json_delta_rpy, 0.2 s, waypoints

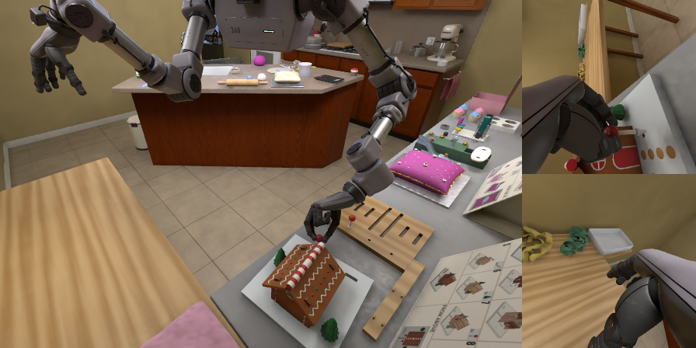R 550 -274 458, 9 2 -100, 23 -97 0, 96, tips 15 -12 123, 26 105 124, 5 106 125, -16 106 122, -40 102 103. L 375 370 96, 64 9 -76, -20 98 -5, 13, tips 15 -33 124, 22 -61 125, 5 -61 125, -12 -43 56, -28 -40 51. Base. Camera 855 456 630, -71 -40 -57, -48 88 -1

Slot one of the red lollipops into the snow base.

{"right": {"position": {"x": 0.1, "y": 0.0, "z": 0.1}, "rotation": {"roll": 0.1, "pitch": 0.0, "yaw": 0.0}}, "left": {"position": {"x": 12.2, "y": 0.0, "z": -1.9}, "rotation": {"roll": -0.5, "pitch": -0.9, "yaw": -9.5}, "grip": 0.00, "thumb": {"thumb_x": 1.4, "thumb_y": -18.0, "thumb_z": -6.0}, "index": {"index_x": -1.0, "index_y": 7.6, "index_z": -2.6}, "middle": {"middle_x": 0.0, "middle_y": 10.8, "middle_z": -4.8}, "ring": {"ring_x": 0.2, "ring_y": 0.8, "ring_z": 0.6}, "little": {"little_x": 0.3, "little_y": 0.3, "little_z": 0.5}}, "base": {"forward": 0.1, "left": -0.1, "turn_left": 0.0}}
